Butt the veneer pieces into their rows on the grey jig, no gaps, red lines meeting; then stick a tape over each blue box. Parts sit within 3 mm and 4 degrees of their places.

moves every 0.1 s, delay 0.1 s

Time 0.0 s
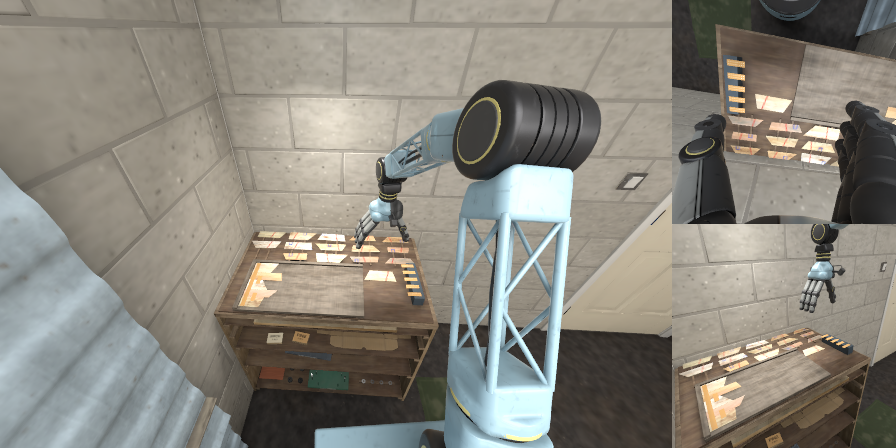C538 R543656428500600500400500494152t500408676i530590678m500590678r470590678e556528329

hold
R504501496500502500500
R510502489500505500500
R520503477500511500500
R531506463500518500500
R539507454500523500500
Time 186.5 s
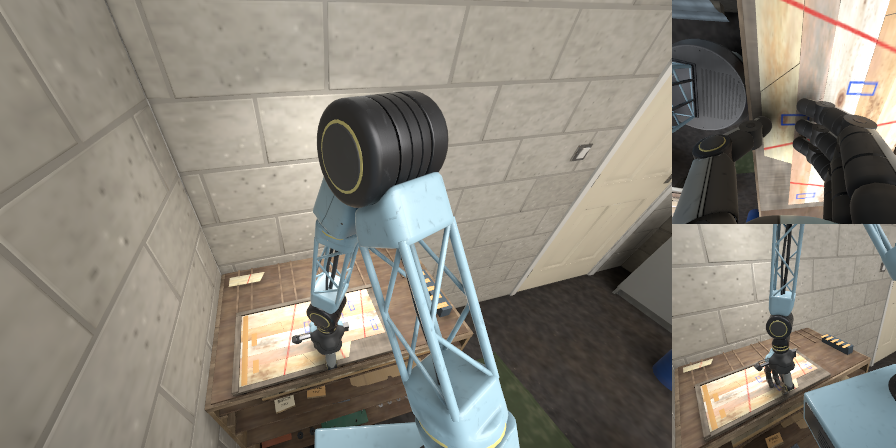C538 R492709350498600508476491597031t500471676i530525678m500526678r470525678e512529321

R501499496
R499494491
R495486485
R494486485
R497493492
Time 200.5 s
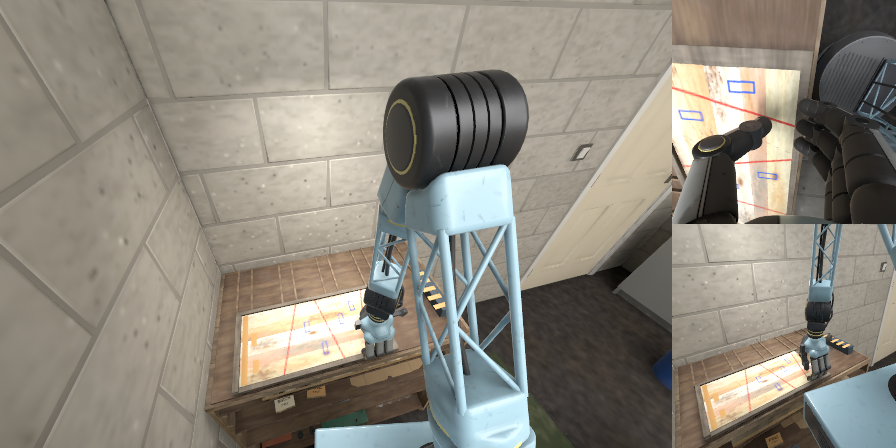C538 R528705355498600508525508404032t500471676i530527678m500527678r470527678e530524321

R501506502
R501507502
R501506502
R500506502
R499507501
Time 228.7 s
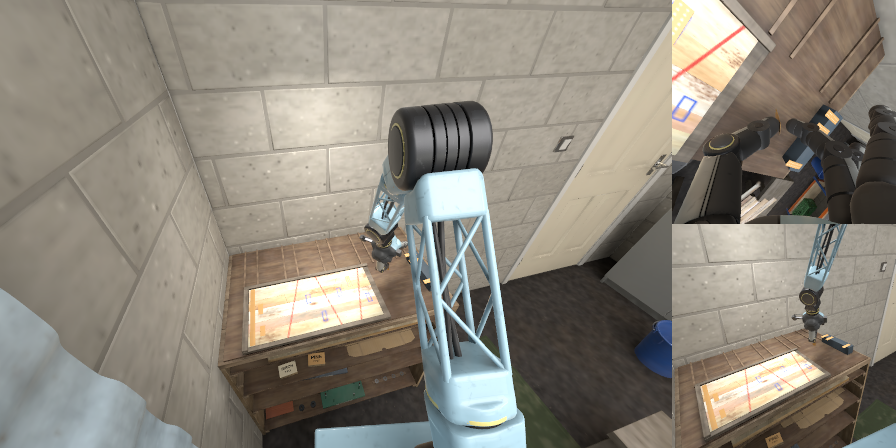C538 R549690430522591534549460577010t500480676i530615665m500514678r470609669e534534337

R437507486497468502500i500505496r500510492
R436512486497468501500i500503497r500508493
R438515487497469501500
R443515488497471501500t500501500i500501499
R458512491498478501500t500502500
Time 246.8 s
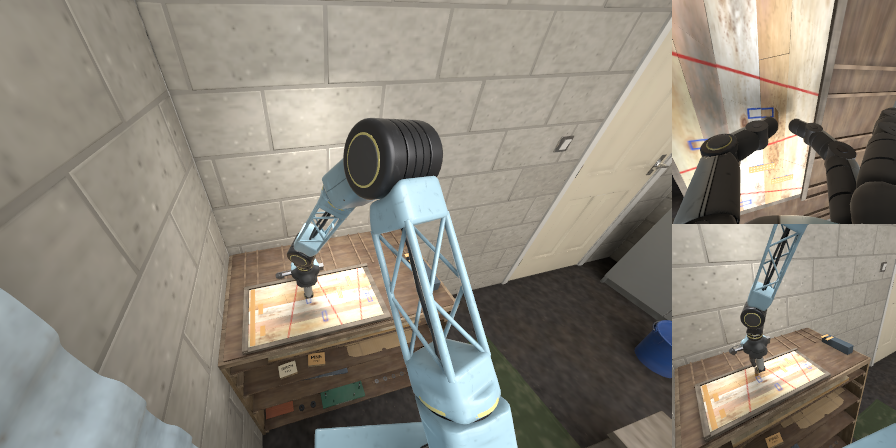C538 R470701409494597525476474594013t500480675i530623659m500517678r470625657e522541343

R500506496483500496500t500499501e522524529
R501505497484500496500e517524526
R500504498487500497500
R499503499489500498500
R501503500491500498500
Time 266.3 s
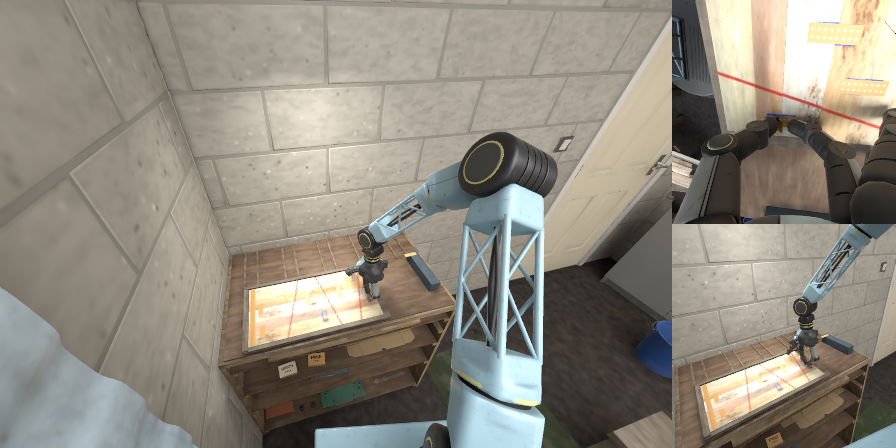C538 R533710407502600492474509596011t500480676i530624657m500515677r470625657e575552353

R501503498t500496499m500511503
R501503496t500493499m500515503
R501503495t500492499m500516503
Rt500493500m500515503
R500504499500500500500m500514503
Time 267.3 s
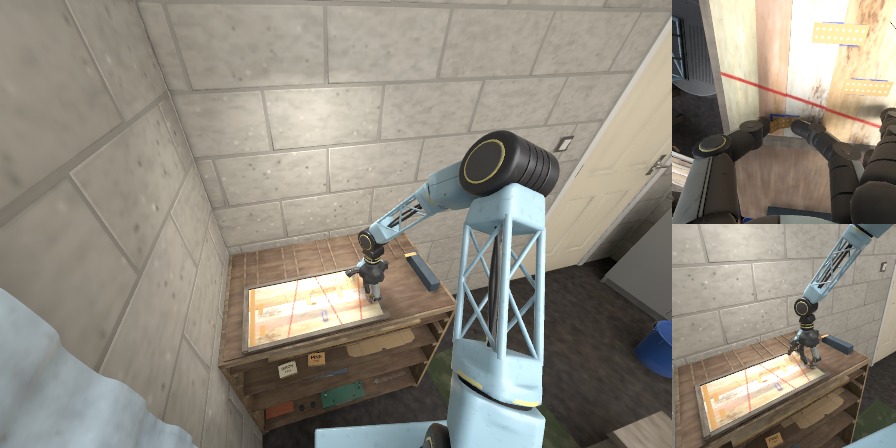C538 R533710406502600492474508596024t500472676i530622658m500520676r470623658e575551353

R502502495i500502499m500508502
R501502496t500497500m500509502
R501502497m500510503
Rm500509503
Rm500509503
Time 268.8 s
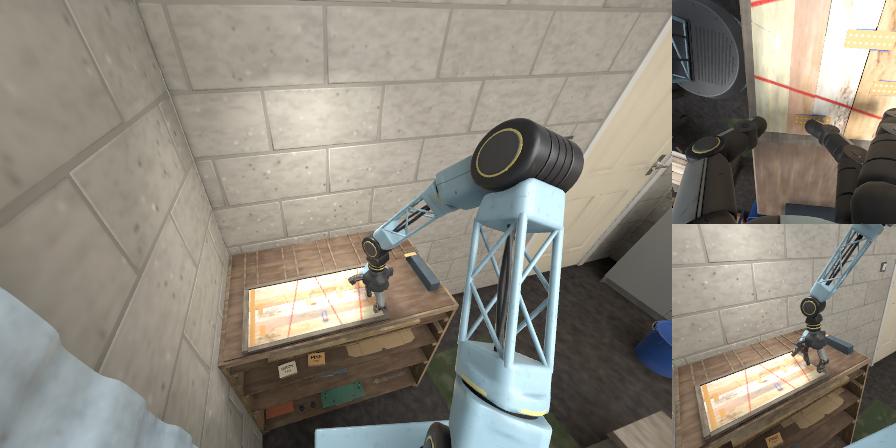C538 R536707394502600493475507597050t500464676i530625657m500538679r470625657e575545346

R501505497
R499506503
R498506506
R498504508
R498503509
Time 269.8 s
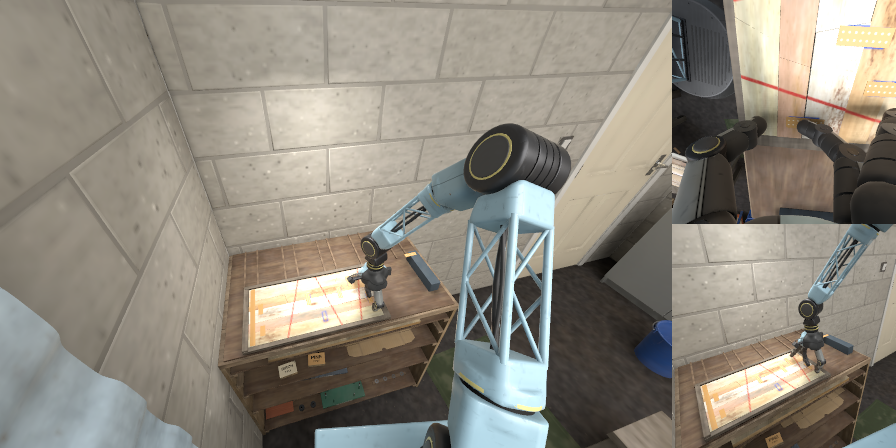C538 R534709400502600493475507597041t500464676i530625657m500529677r470625657e575547349

R499493504505500502500m500509502
R500489501504500501500
R500487501502501500500m500498500e503492490
R506481508503507501500m500496499
R515475517506515501500
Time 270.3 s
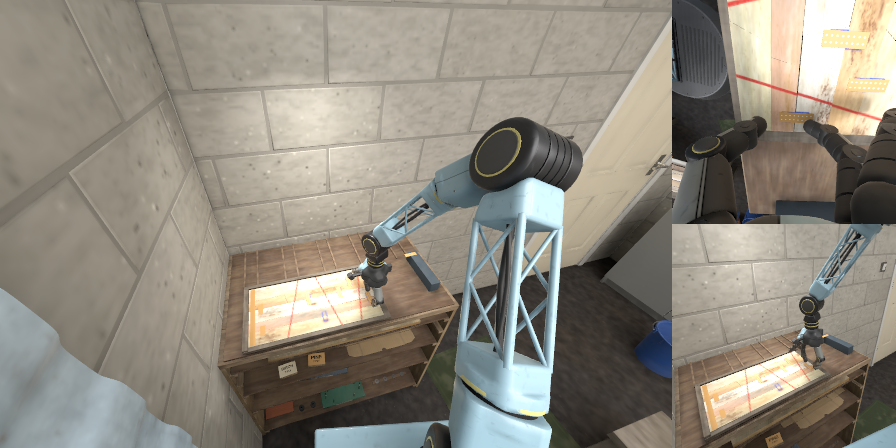C538 R534704401500600499476501597049t500464676i530625657m500537679r470625657e575544346

R529475532511526501500
R536482544515535500500
R536490544515535498500
R530496536512530496500
R526499532511526496500
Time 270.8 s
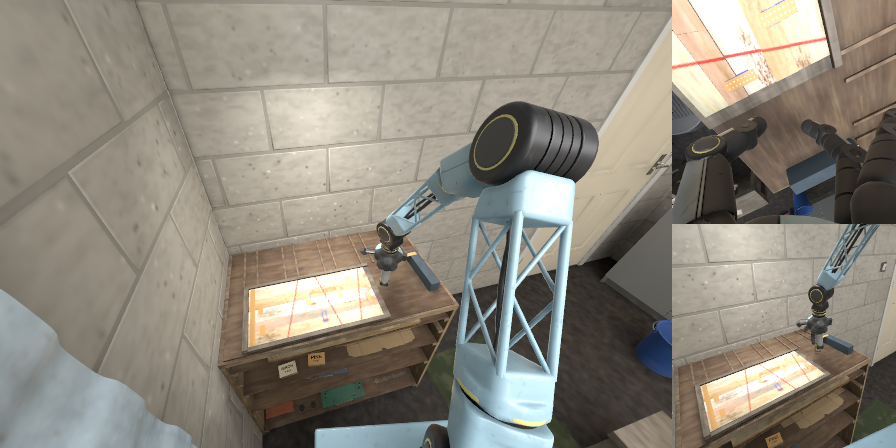C538 R550695420505598519527480594046t500464676i530625657m500534678r470625657e569536339

R525501531511525495500e462504511
R525501531510525493500e464508515
R523501531509525492500e462513517
R523501532508525492500e458516518
R526502534508527490500e455524523
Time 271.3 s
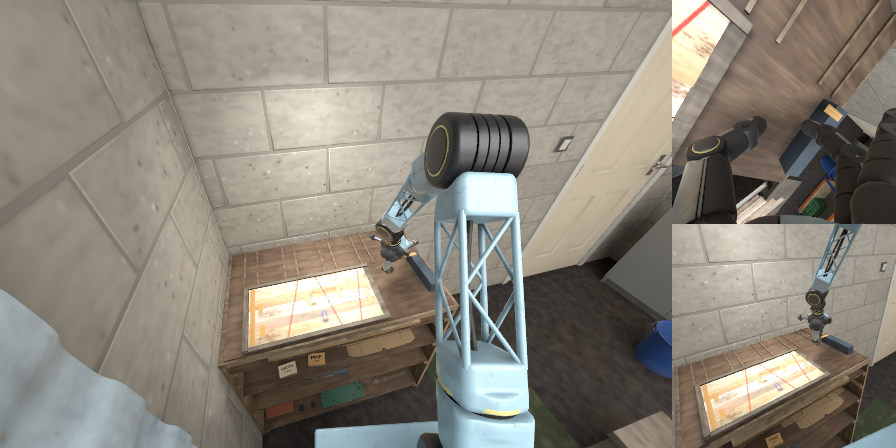C538 R563695437525593528563462568046t500464676i530625657m500534678r470625657e552539345

R530503540508531488500e458533530
R530504542508531487500e468541534
R524504534506525489500
R516503522503517492500
R508501510501508495500
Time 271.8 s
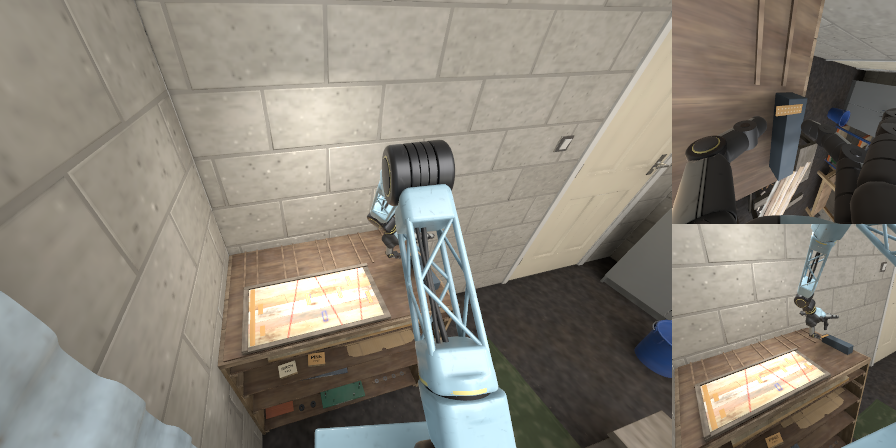C538 R578696455552583519579444527046t500464676i530625657m500534678r470625657e537555359

hold
hold
hold
hold
R503509501501500500500t500502500m500498500
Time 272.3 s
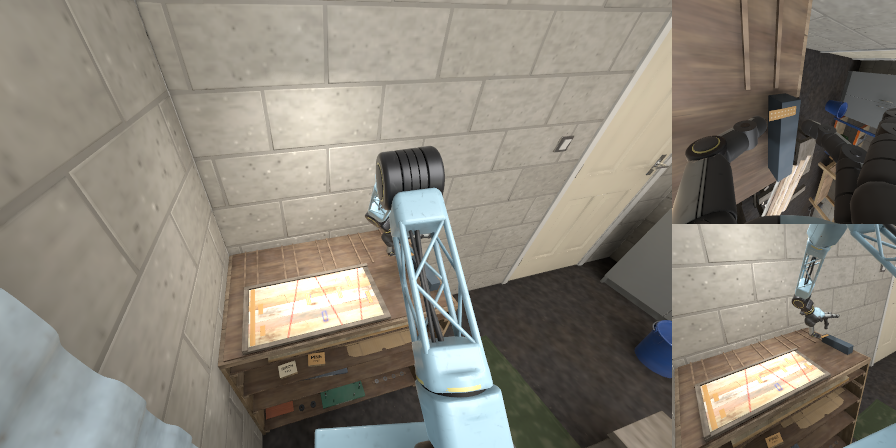C538 R579696456556581517578442524046t500464676i530625657m500534678r470625657e535560362

R505517501501501500500t500505500m500495500
R507520502
R507515503t500505500m500495500
R506508501t500505500m500496500
R504503501t500504500m500496500
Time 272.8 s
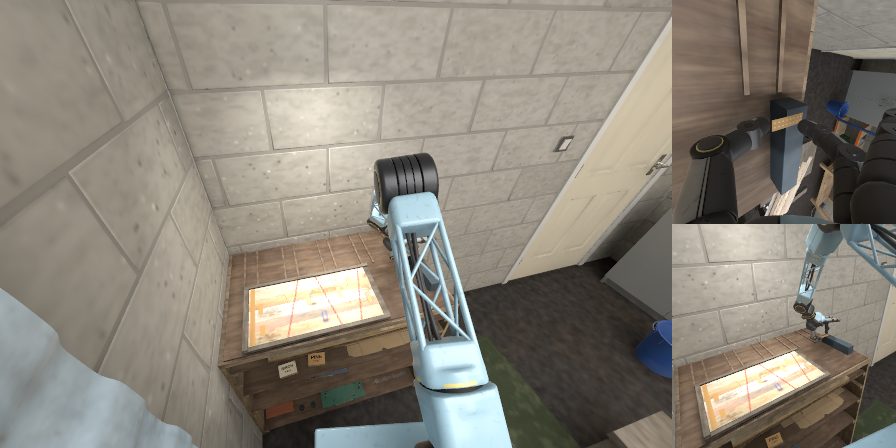C538 R582704457556581517578442522036t500469676i530625657m500528678r470625657e534565365

R503500501t500504500m500496500
R502499501t500504500m500496500
R500498500t500504500m500496500
R499497500t500504500m500496500
Rt500504500m500496500
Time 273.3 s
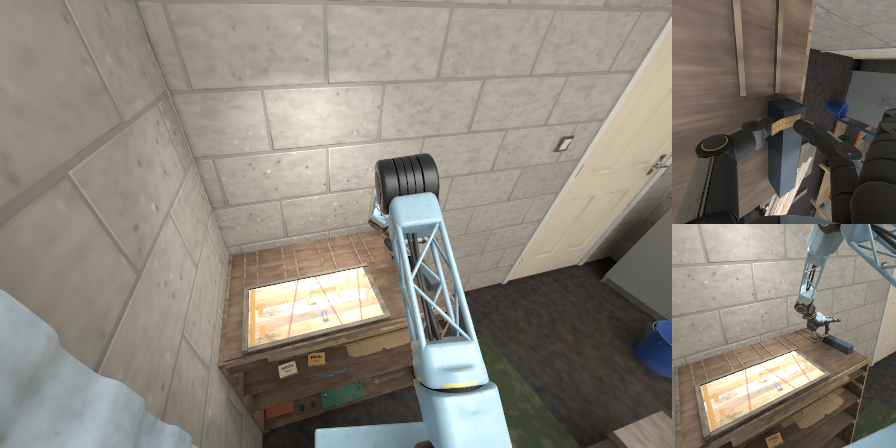C538 R583703457556581517578442523024t500475676i530625657m500523678r470625657e535565365

R499498500t500504500m500496500
R498499499t500504500m500496500
R497499499t500504500m500496500
R498500499t500504500m500496500
R499500500t500504500m500496500
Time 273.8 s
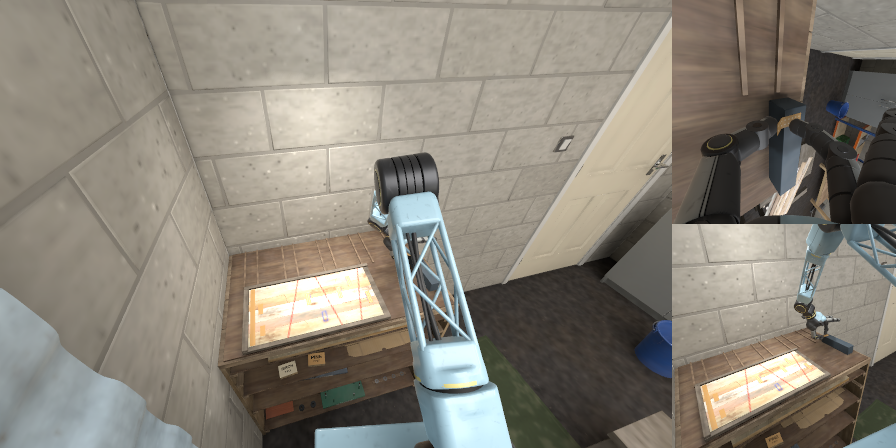C538 R582703457556581517578442523012t500481675i530625657m500517678r470625657e534564365

Rt500504500m500496500
Rt500504500m500496500
Rt500504500m500495500
R500499500t500504500m500495500
R501495500500500501500t500504500m500495500
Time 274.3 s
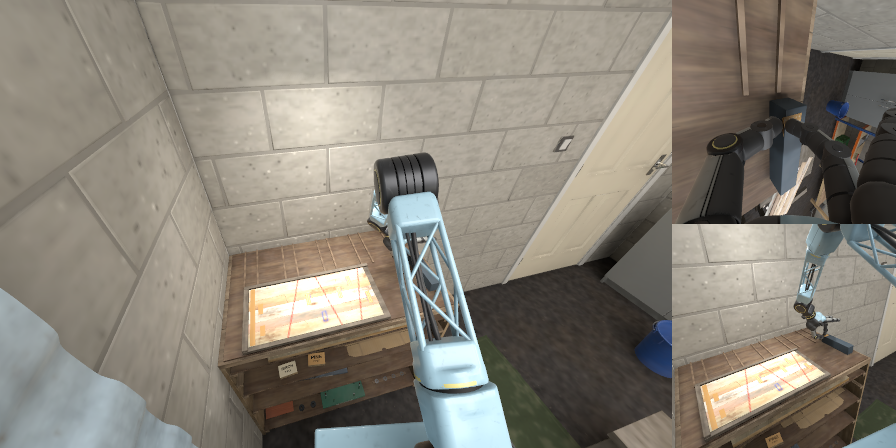C538 R582703457556581517578442523001t500486675i530625657m500511678r470625657e534564365

R503490500499500502500t500504500
R506485501498500505500t500501499m500497498r500499501
R509482502498500507500t500504498i500497502m500492496r500495504
R510480503498500509500t500506496i500493506m500488494r500493506
R508480502497500509500i500493506m500489495r500492506
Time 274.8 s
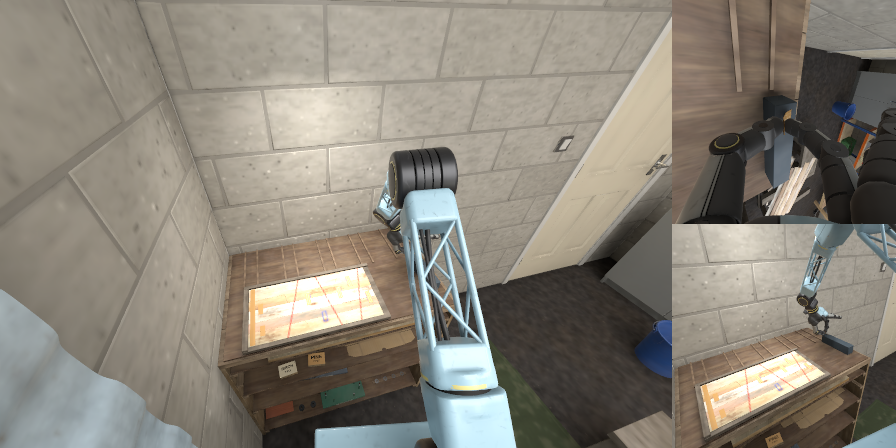C538 R584696458550585515582448524000t500488676i530622659m500508678r470622659e541560363

R505487501498500507500t500507497i500492506r500492506
Ri500492506r500492506
Ri500492506r500492505
Ri500492505r500492505
R499500499t500505498i500495503m500492497r500495503
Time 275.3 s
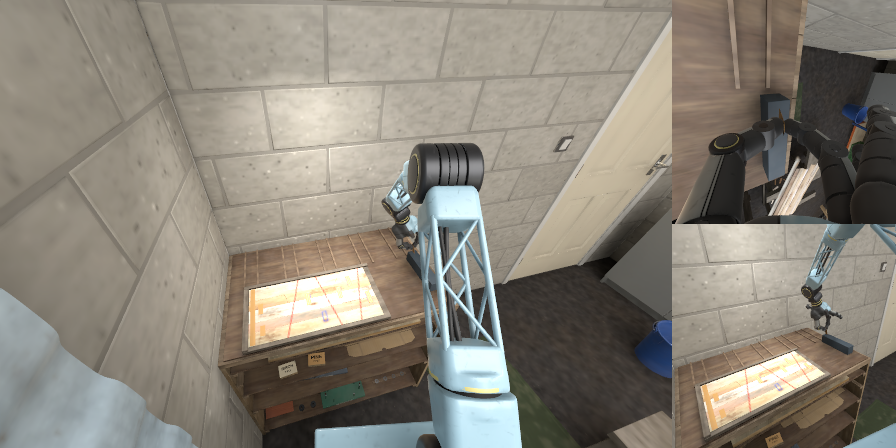C538 R586692458543589513586455525000t500489675i530611668m500508677r470609668e550556360

R493497495500497500500t500502499i500501499m500497499r500502499e501494495
R484495489500492500500t500499500i500506496m500501500r500505497
R469494478499486501500
R456495469499481501500t500499500m500501500
R449497464499477501500t500498500m500501500
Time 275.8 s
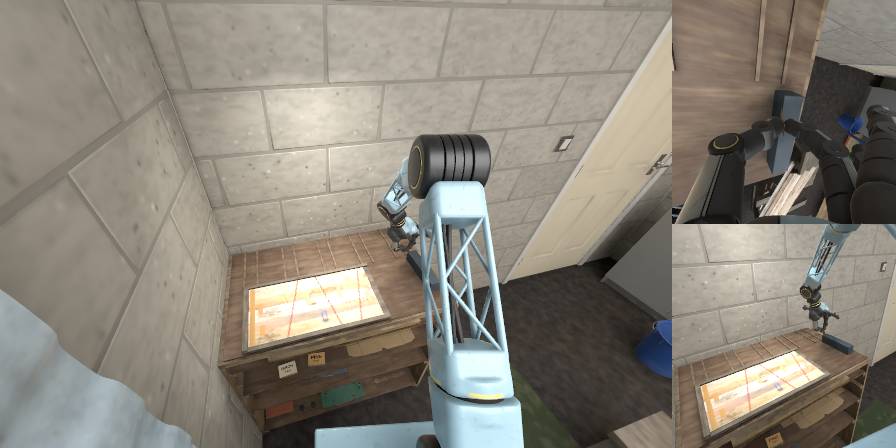C538 R576690452540590519582456537000t500487675i530612667m500509678r470611667e549551356

R447499462499476502500t500496500m500503500e487471472
R447500462499476502500t500493500i500504497m500506500r500505497e490474473
R447500462498475502500t500492500i500508494m500506500r500509494e489477474
R446500462498475502500t500493500i500509493r500509493e488480475
R446499463498476501500t500495501i500507494r500507494e489483477
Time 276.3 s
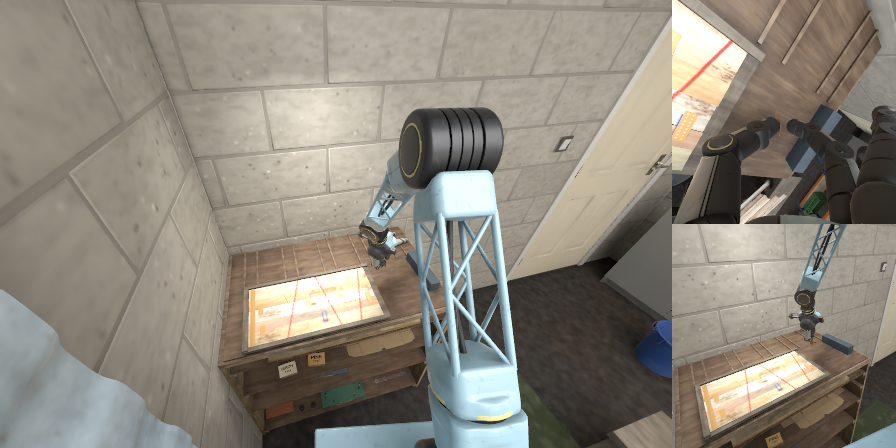C538 R548690433526591533558458570011t500480675i530618663m500515678r470619662e540537341

R447500463498476501500i500505496m500502501r500505496e490485478
R447500463498476502500i500503497e490487480
R447501463497476502500m500501500e490488482
R446503463497475501500t500500501i500501499e490491485
R446508464498475501500t500501501r500501499e486496489
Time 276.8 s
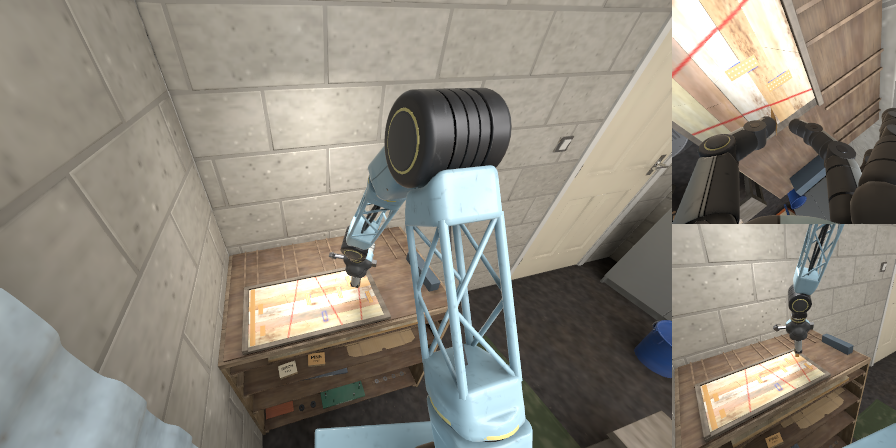C538 R519690413509592537522461590016t500477676i530624658m500517678r470624658e532529330

R448512464498476501500t500502500
R452514467498478500500
R457514470498480500500t500502499e476503497
R465512476498484500500e482504499
R475509483499489501500t500502499e484504498
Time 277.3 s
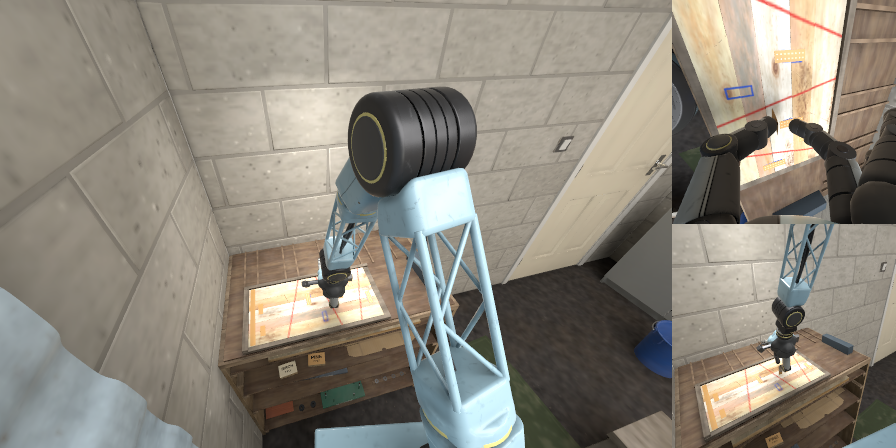C538 R494696396494593535484464592015t500479676i530625657m500517678r470625657e521528325

R485507490499493501500e488503498
R494504495t500502500
hold
hold
hold
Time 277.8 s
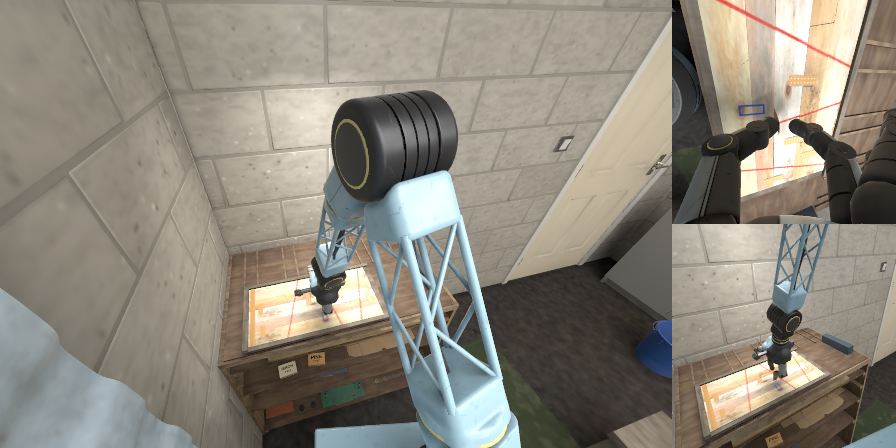C538 R488698392491594534476465591013t500481676i530625657m500517678r470625657e515529324

hold
hold
R499502497t500499500
R498504495500501499500e499502503
R498505497499501499500e511503511
R501504500498500499500e524504517
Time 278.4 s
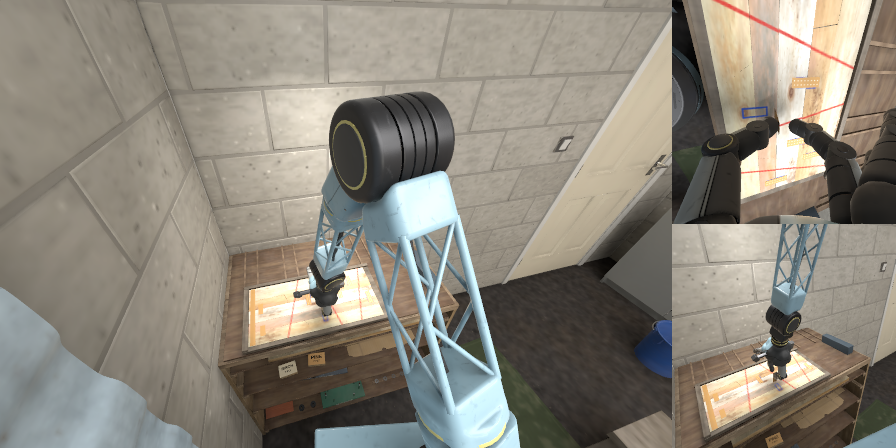C538 R487700391492594533477466591013t500480676i530625657m500517678r470625657e515530324

R503503498495500499500e531504518
R502503495493500498500
R500503495492500498500
R500503498492500499500t500499500
R500503498492500499500e526509518
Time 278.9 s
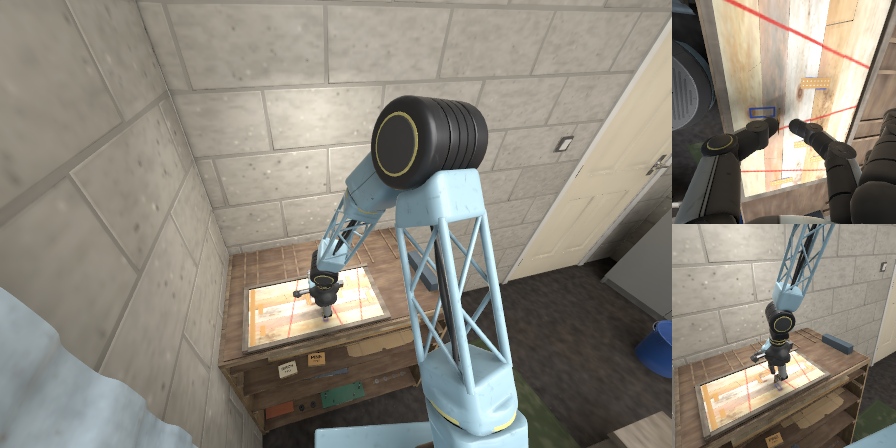C538 R488701389495597524476476594013t500480676i530625657m500517678r470625657e530532334

R500503498491500498500
R501505497487500497500e524517524
R502506498483500496500e524522528
R500506498482500496500
R499504499484499496500
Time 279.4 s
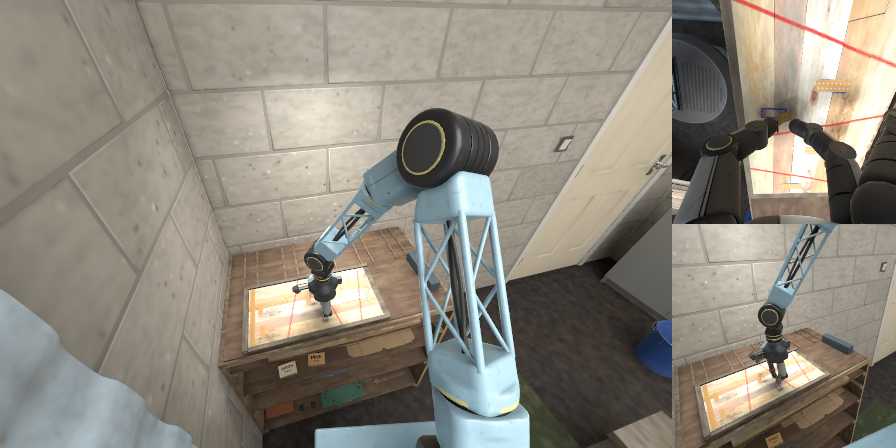C538 R488704387500600502475498597014t500479676i530625657m500517678r470625657e542540345

R500503500487500497500
R501502500492500498500t500501500
R500501500496500500500
R500500500499500500500
hold
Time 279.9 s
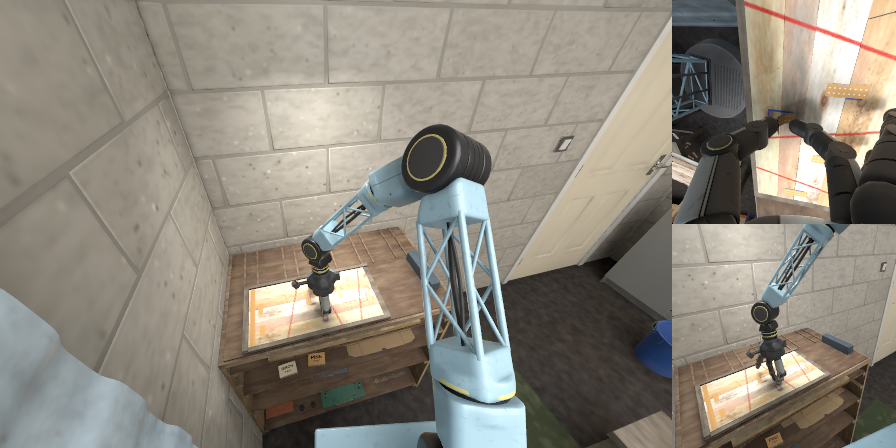C538 R488705387504599485475515596013t500480676i530625657m500517678r470625657e548549354

hold
hold
hold
hold
R500501499
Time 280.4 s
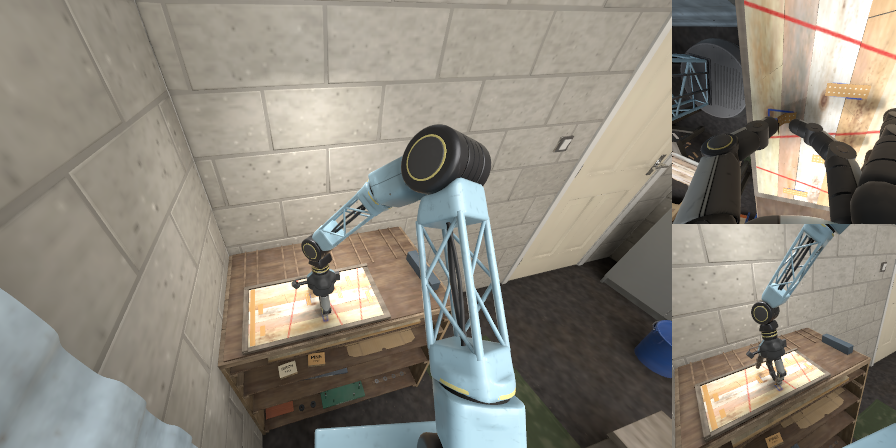C538 R488705387504599486475515596013t500480676i530625657m500517678r470625657e548549354

R500502499
R501503498
R501504498
R501505497
R500505498
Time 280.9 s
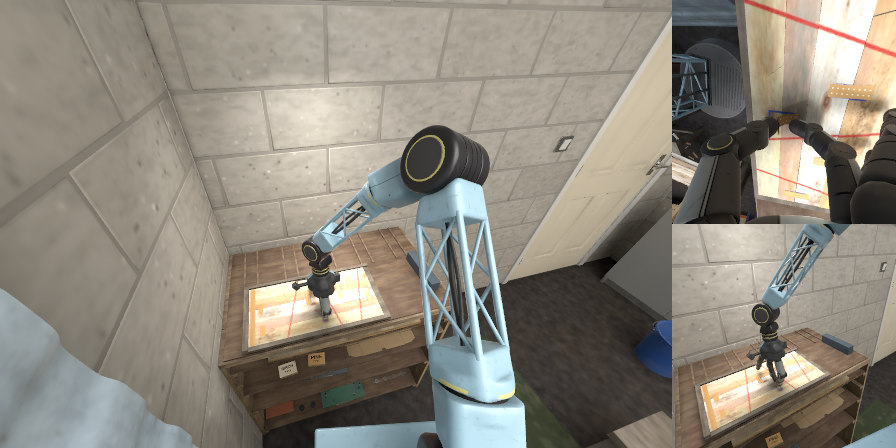C538 R488706386504599486475515596013t500480676i530625657m500517678r470625657e547549355

R500505498t500499501
R500504498
R500504499
R500503500
R500502500
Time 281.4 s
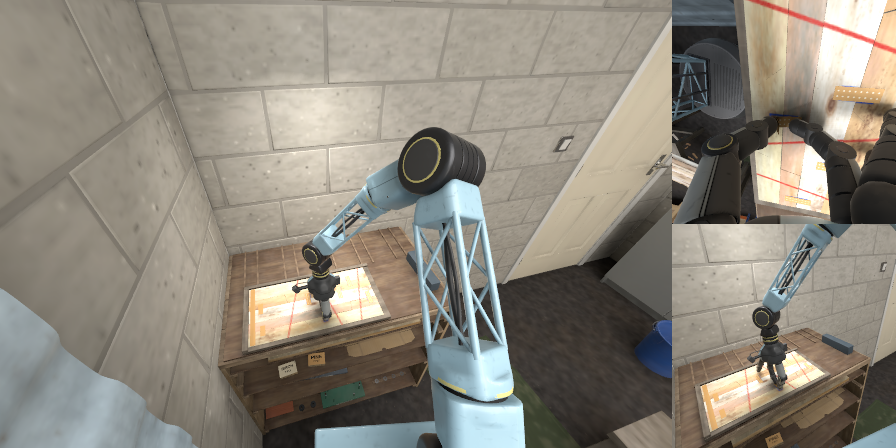C538 R488709386504599486475515596014t500479677i530625657m500517678r470625657e546550356

R500502499t500501499
R501503499503499501500
R501504499505499502500
R500504498504500501500m500501502
Rt500502499i500499501m500502501r500499501
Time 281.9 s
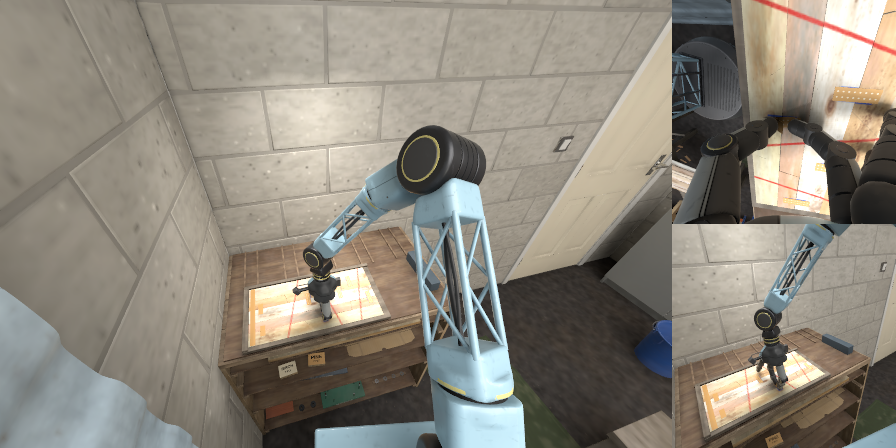C538 R488710386502599490474510596012t500480676i530625657m500515677r470625657e545549355

R500503499500500500500i500497502r500497502
R501503499i500497503m500502501r500497503
Rt500501500
R501503497t500499500i500499501m500503501
R502502495t500497500i500501499m500506501r500501499
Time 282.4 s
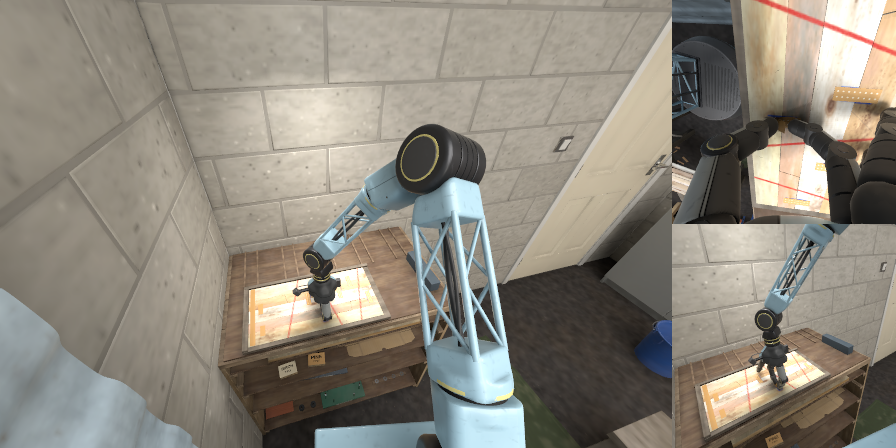C538 R489710385502600491474509596012t500480676i530623659m500516676r470622659e545548354

Rt500495500i500503497m500507501r500502498
Rt500494500m500506501
Rm500505502r500504497
Rt500496501i500504496m500506503
Rr500502498
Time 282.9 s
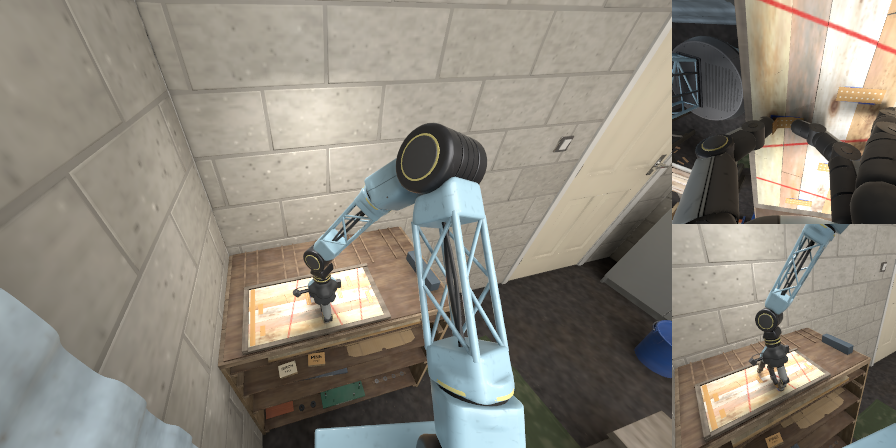C538 R489710384502600491474509596022t500474676i530622660m500520676r470623658e545548353

Rt500497500i500504496m500509503
R501503498t500493500i500503497m500514503
R501503497m500515503
R501502496t500494499m500516503
R501502496t500495500i500503497m500516504
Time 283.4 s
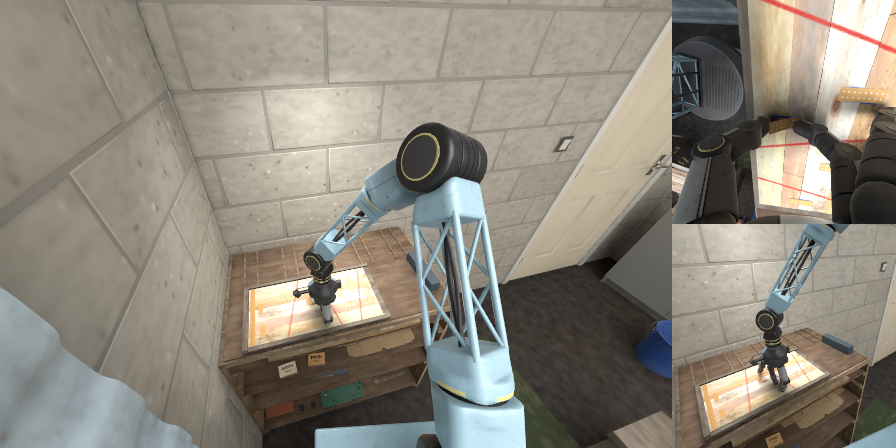C538 R489710384502600491474509596029t500470676i530621661m500522676r470625657e545548353

R501502496t500498500m500516504
Rt500502500m500514504
Ri500503497
Rm500513504
R500503501i500503497
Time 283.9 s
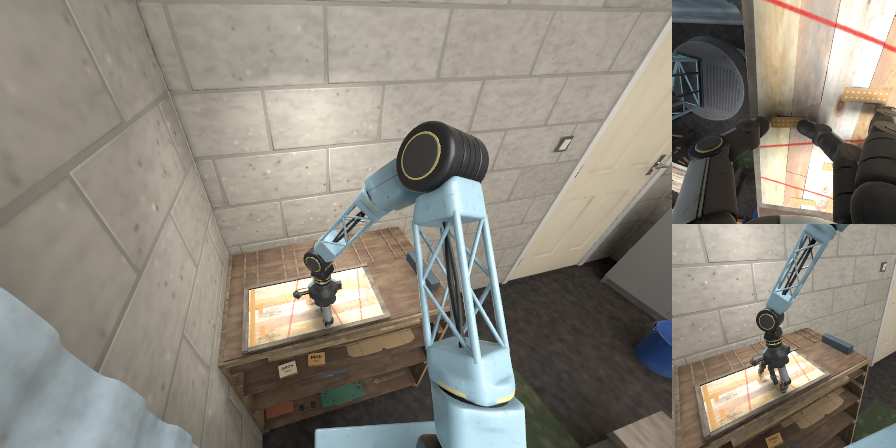C538 R489709382502600491474509596036t500468676i530619662m500528677r470625657e544547352

R500499500500500500500t500501500i500503497m500513504
R501493499501501501500i500503497m500514504e504494494
R504492488i500503497e504489490
R507494474501500500500m500498499e502486486
R507498471i500505496m500490497e499488487
R506502477i500506495m500489497e498493492
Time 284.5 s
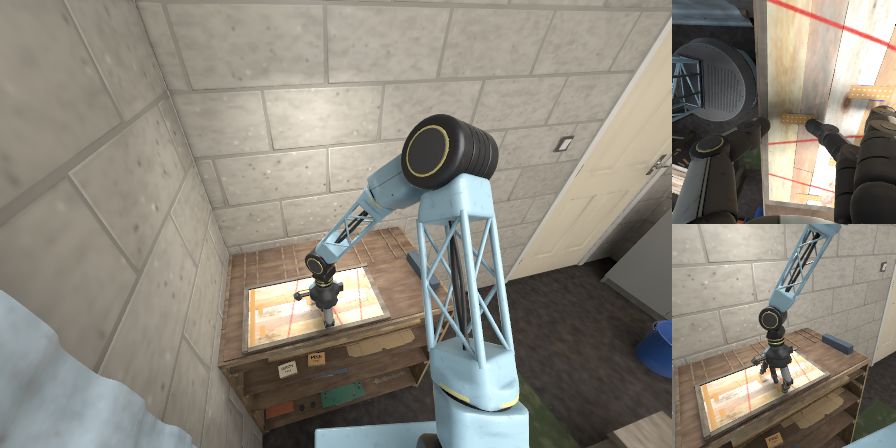C538 R491707377502600493475507597048t500469676i530616665m500540681r470625657e545542348

R504504488e497498498
R501506496i500505496e498502503
R499506502i500505496m500498500e498505506
R499506506i500505496e498506506
R499504508i500503497
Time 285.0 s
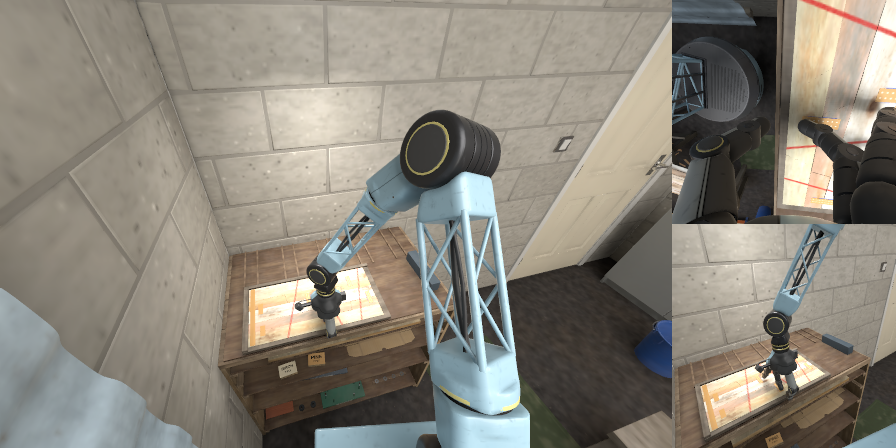C538 R492709371502600493475507597037t500469676i530622660m500529678r470625657e544541347

R498502509
R497501511m500504501
R497501512
R497501512m500506501
R497501511m500506502
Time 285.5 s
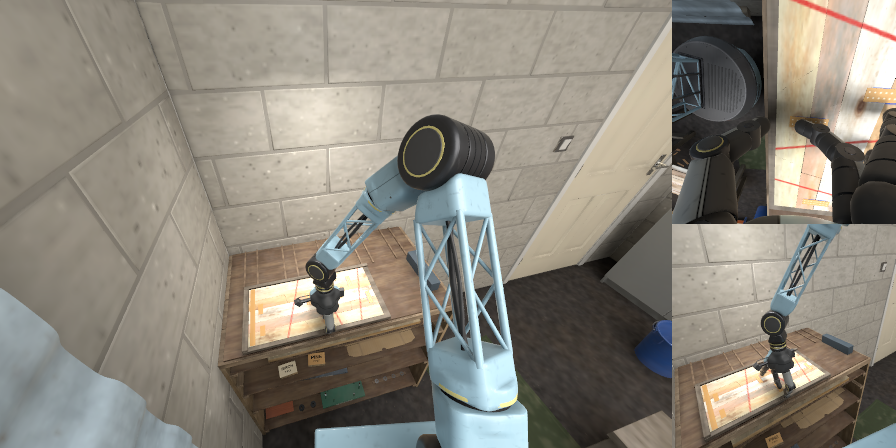C538 R491709376502600493475507597033t500469676i530624657m500525677r470625657e544543349

R498497508502500501500m500507502
R499493504505500502500
R500487501505500501500
R500482500m500499500
R499469504m500497499
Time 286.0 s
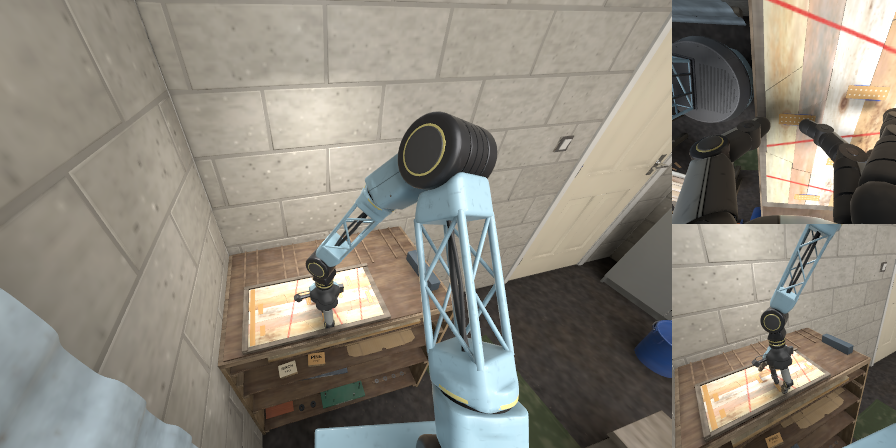C538 R490707380500600498475502597039t500469676i530624657m500531679r470625657e543541347

R498455508e518480478
R496445515e520480476
R494443523500500500500e517483478
R493442529e513486481
R492441530500500501500e510488484
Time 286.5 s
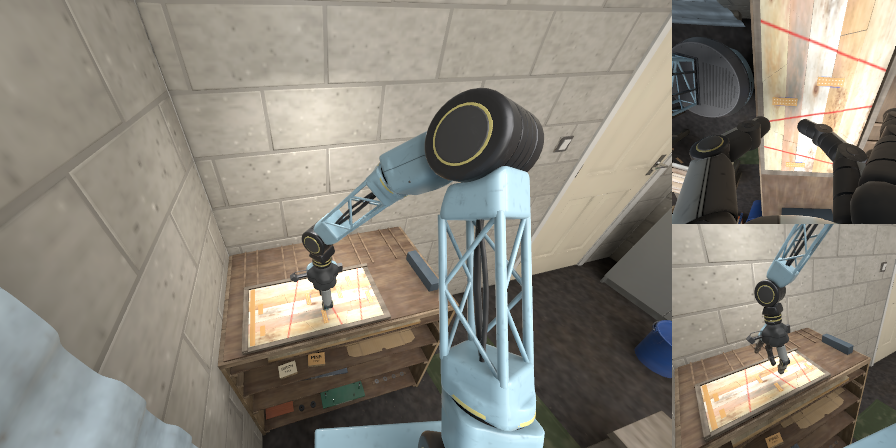C538 R488683386500600499475501597036t500469676i530624657m500529678r470625657e551531335

R492442530e507491486
R493446529501500500500e504494490
R494457523
R496471515500500500500
R498486508
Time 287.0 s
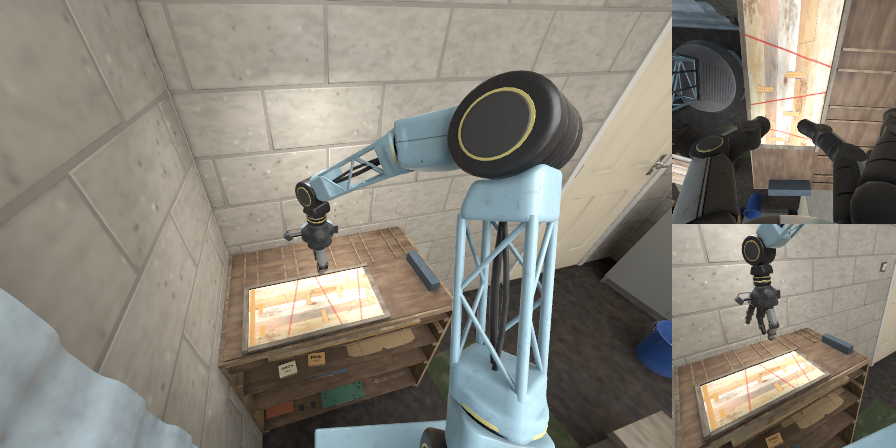C538 R485655400500600501475499597036t500469676i530625657m500529678r470625657e554527328

R499495503
R500499501
hold
hold
hold
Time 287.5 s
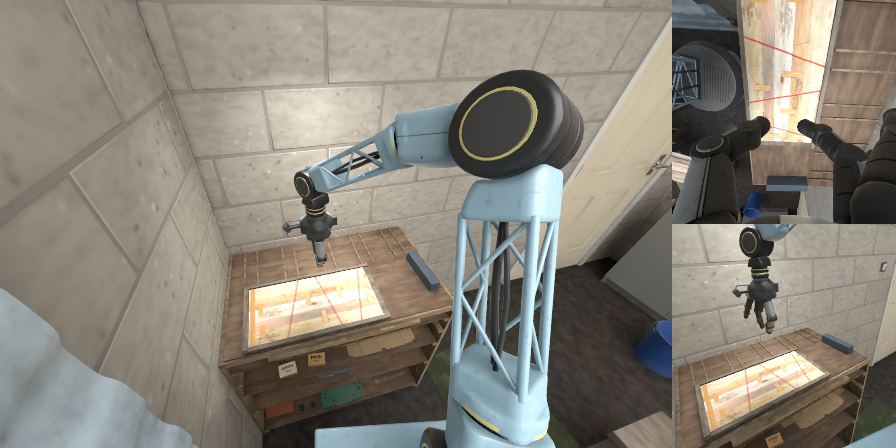C538 R484652402500600500475500597036t500469676i530625657m500529678r470625657e554527328

hold
hold
hold
hold
hold
